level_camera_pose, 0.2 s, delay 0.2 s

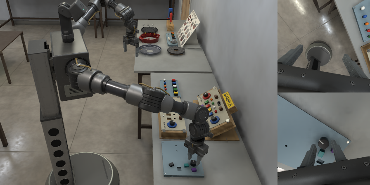R 284 1021 950, 0 100 0, 69 0 -73, 41. L -52 800 1764, 0 100 0, 71 0 -70, 110. Camera 1069, 0 54 84, 100 0 0
R571755487500600500569500427041 L487700691500600500571500430110

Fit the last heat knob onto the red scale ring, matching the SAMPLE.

R571759487
